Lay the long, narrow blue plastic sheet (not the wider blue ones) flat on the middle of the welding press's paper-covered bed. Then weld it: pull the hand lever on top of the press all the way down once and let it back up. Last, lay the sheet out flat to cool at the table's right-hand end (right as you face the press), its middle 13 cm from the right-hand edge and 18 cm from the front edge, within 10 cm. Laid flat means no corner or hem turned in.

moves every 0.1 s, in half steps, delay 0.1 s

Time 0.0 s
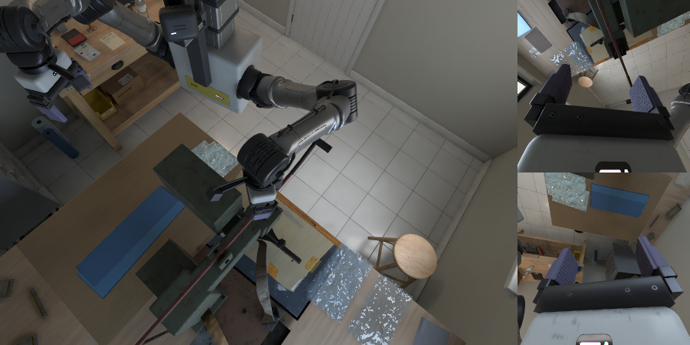C566 R398640348503600494472495404094e392629424 L507663301497600495478504598094e559646361

hold
B496501501
B487503503
B474506506
B462509509
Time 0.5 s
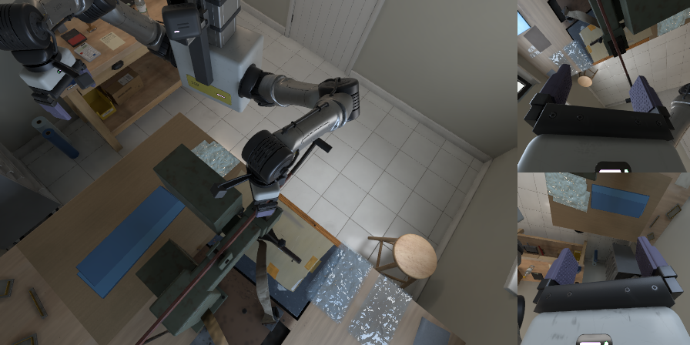C566 R401640351503600494473495404094e393629426 L510663304497600495478504597094e561646363

B452511512
B445513514
B441515514
B441515514
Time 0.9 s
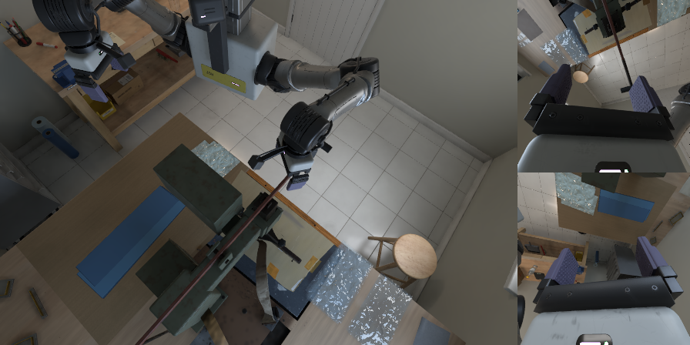C566 R420640365503600494477495403094e408629439 L531663323497600495474504597094e577646382

B444515514
B449515513
B457513511
B468510508
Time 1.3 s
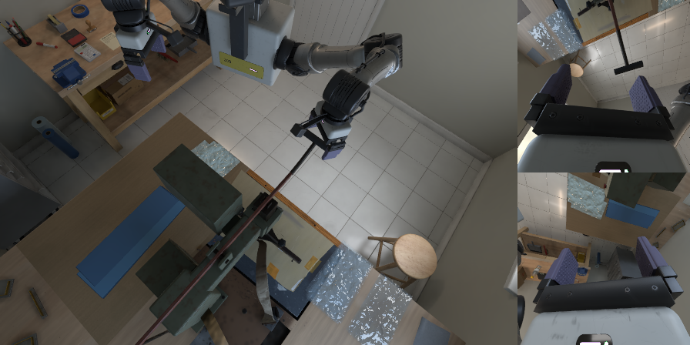C566 R442640384504600495481496402094e429629459 L555663346497600495470504595094e601646410

B480506505
hold
hold
hold
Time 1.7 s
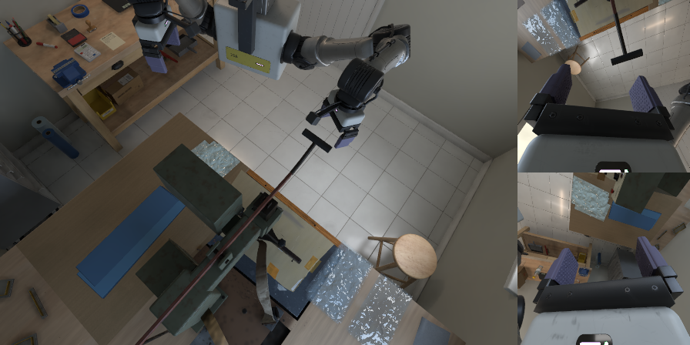C566 R446640387504600495482495402094e433629462 L560663350497600494469504595094e605646415

hold
hold
hold
hold
L502500496498500499500
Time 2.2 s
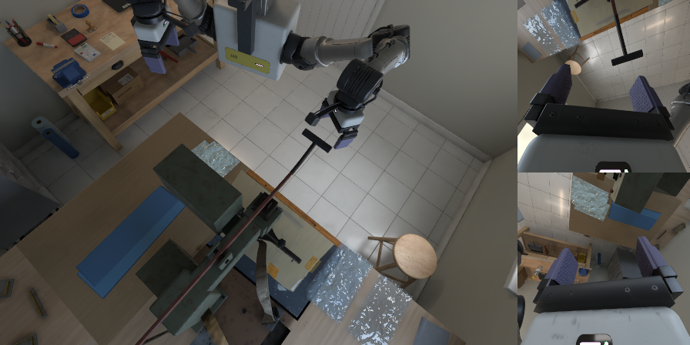C566 R446640387504600495482495402094e433629462 L560663350497600495469504595094e605646415

L505500491494502499500
L509500489489502499500
L513498484487502499500
L517498477482504499500
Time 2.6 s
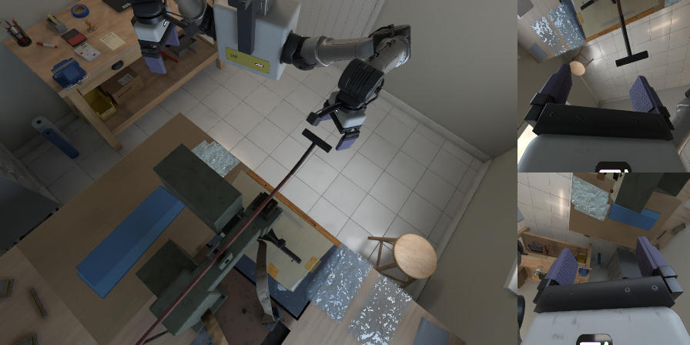C566 R446640387504600495482495402094e433629462 L561663348498599489470510595094e606646415

L521496470477506496500e511498513
L523494467473508494500e514496517
L527490464470510492500e516502516
L531488460464510491500e521506516
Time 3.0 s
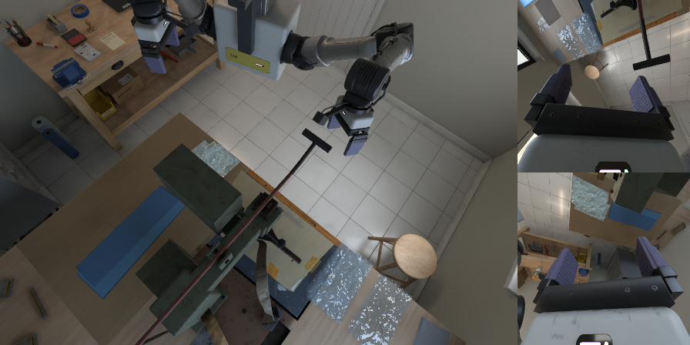C566 R446640387504600495482495402094e433629462 L567661340500595468477531592094e609646418

L535482458460512489500e524506518
L539476455459516484500e524506518
L541472454456518480500e525508521
L540464456453520478500e527510522
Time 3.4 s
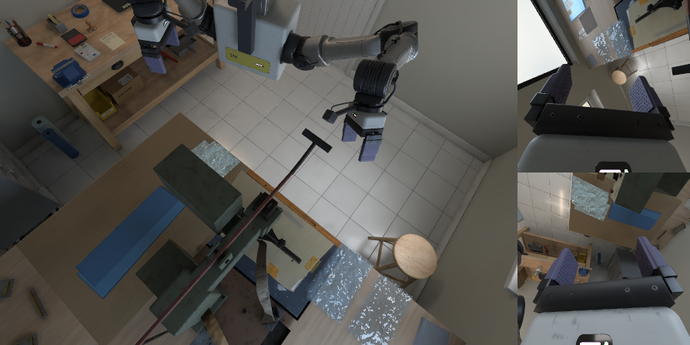C566 R446640387504600495482495402094e433629462 L574657332504583444490556582094e613647421

L539458458451524473500e529510523
L539452462449526467500e530512524
L536446467448526462500e532516525
L532442474446526457500e532518525
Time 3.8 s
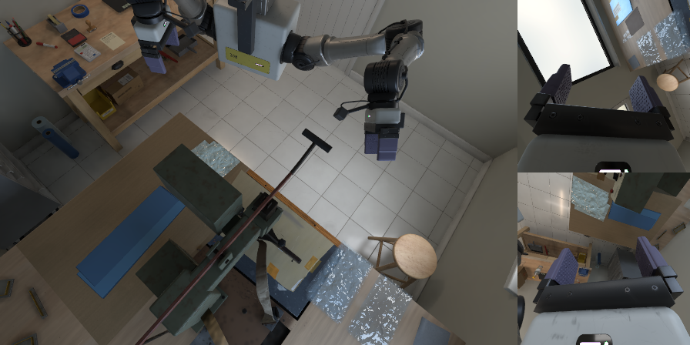C566 R446640387504600495482495402094e433629462 L583648323506555416519582555094e619650426

L527442485446526452500e531520526
L523442495447526448500e530520528
L520448502450524442500e530520528
L516454509453520440500e529520525
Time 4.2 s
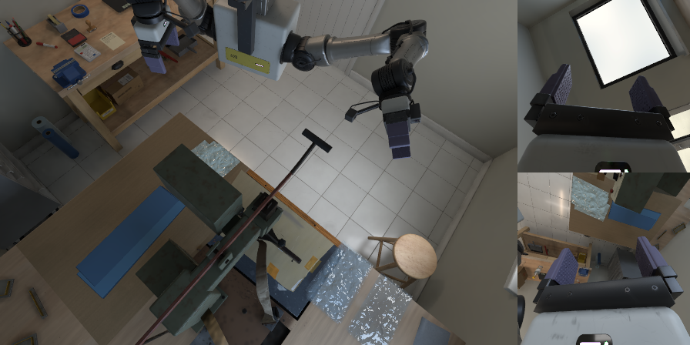C566 R446640387504600495482495402094e433629462 L588635320501515401558580513094e626654432

L510464515456518439500e528520524
L509476521460514439500e525520525
L508488523463512439500e524522527
L507498524468510439500e522520526
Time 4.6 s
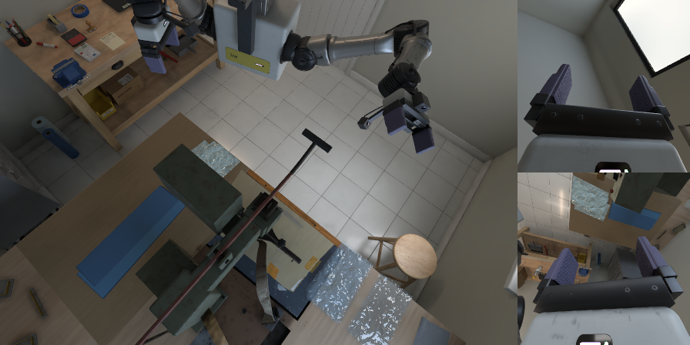C566 R446640387504600495482495402094e433629462 L591628324488486402588544483094e632658438

L505510523471510436500e522520526
L505524523476508436500e520522525
L504538523478508436500e520522525
L502548522484508434500
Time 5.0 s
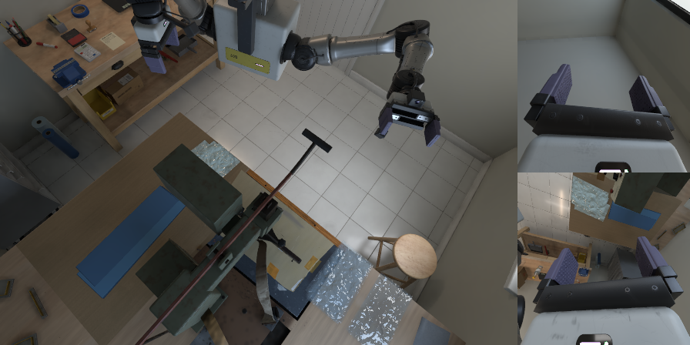C566 R446640387504600495482495402094e433629462 L592632329471476407596493472094e637663444

L500562521487508433500
L503574520489510432500
L504584518494510433500e516526520
L506592517497510435500e514524519
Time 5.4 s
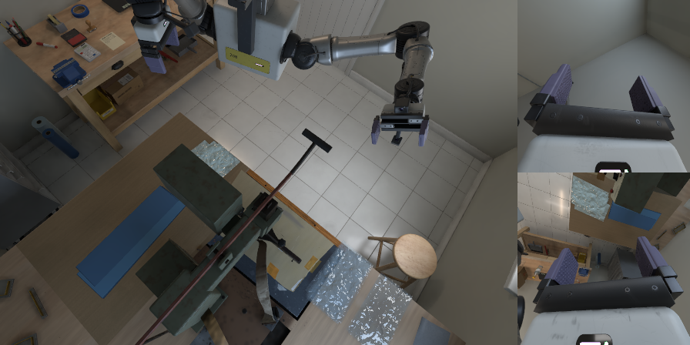C566 R446640387504600495482495402094e433629462 L592649334453489413573439468094e642669450

L511600517500510434500e515528518
L515604518500510434500e514526517
L518606517504508436500e513526514
L523608517505508437500e511526513
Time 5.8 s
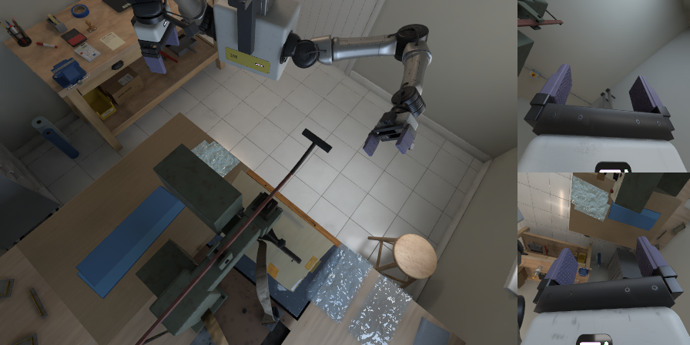C566 R446640387504600495482495402094e433629462 L595669338447512416538414464094e644674453

L530608516507508438500e511528513
L534604517508506440500e510528510
L536600518509506443500e509526509
L539596517510506444500e508526507
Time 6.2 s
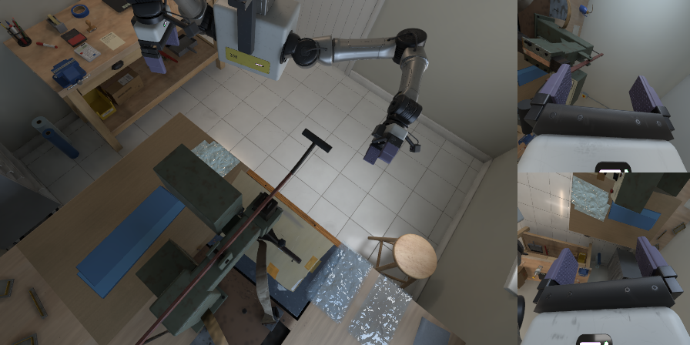C566 R446640387504600495482495402094e433629462 L602695342456542421488410458094e647682456

L541588516511504447500e507526504
L542580514510504448500e507524504
L544574515509504450500e505524503
L542566514510502453500e505522503
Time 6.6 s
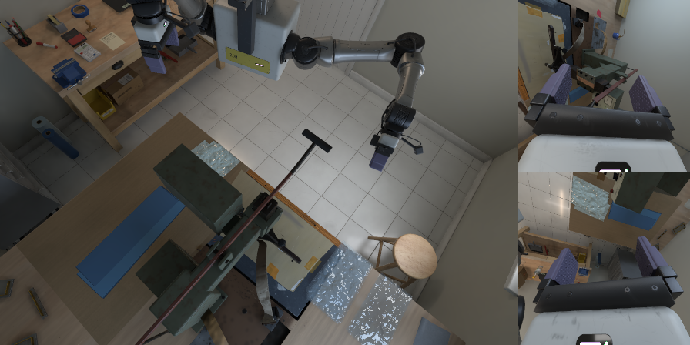C566 R446640387504600495482495402094e433629462 L611711345472560425457423454094e649686457

L541558513508502456500e504524500
L539550512507502458500e504518502
L537544511507500463500e503520499
L534536509508500465500e503518499
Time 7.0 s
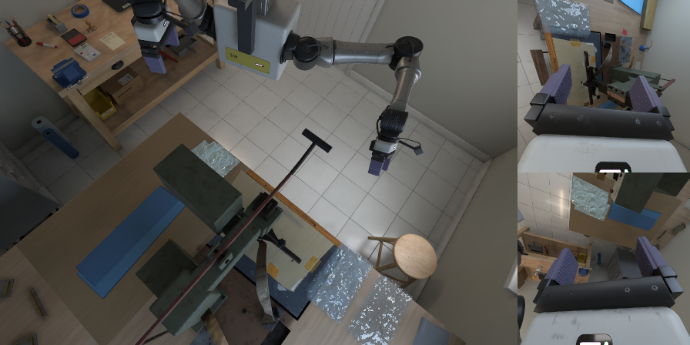C566 R446640387504600495482495402094e433629462 L620724348493571430434444451094e650691458

L532532508507500467500e503516499
L530526508505500471500e501512498
L524520506503500474500e502512501
L522518505503500479500e501514498
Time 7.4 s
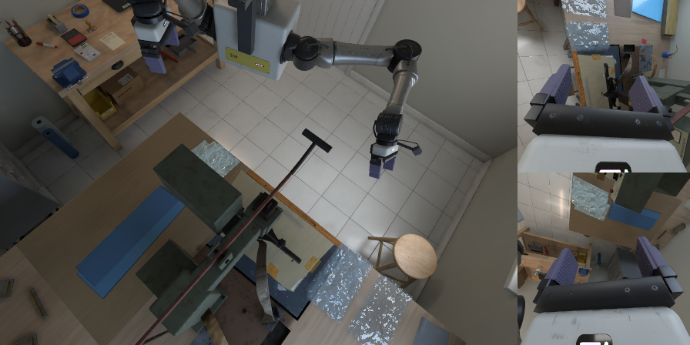C566 R446640387504600495482495402094e433629462 L626730350510573433422463449094e650694458

L519514503503500481500e501510498
L516510504502500483500e501510498
L511508504501500487500
L508506502500498491500
